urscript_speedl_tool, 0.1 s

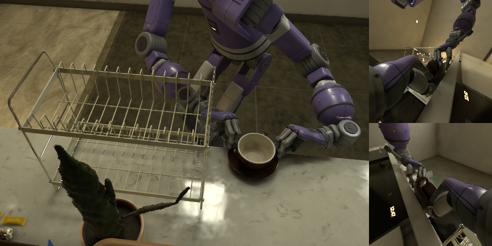R 150 778 563, 29 48 -83, 66 -73 -19, 0, tips 15 37 124, 17 52 124, 5 48 123, -13 48 122. L 271 778 536, -75 47 -47, 62 74 -26, 0, tips 16 -38 123, 21 -54 126, 5 -47 122, -12 -48 122. Camera 799, 0 77 64, 100 0 0

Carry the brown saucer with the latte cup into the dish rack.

speedl(in_tool([-0.014, 0.022, -0.015, 0.00, 0.00, 0.00]), a=5) # right
rq_move(255) # right
set_thumb([0.000, 0.000, 0.000]) # right
set_index([0.000, 0.000, 0.000]) # right
set_middle([0.000, 0.000, 0.000]) # right
set_ring([0.000, 0.000, 0.000]) # right
speedl(in_tool([-0.019, -0.023, -0.010, -0.01, -0.04, -0.07]), a=5) # left
rq_move(255) # left
set_thumb([0.000, 0.000, 0.000]) # left
set_index([0.000, 0.000, 0.000]) # left
set_middle([0.000, 0.000, 0.000]) # left
set_ring([0.000, 0.000, 0.000]) # left
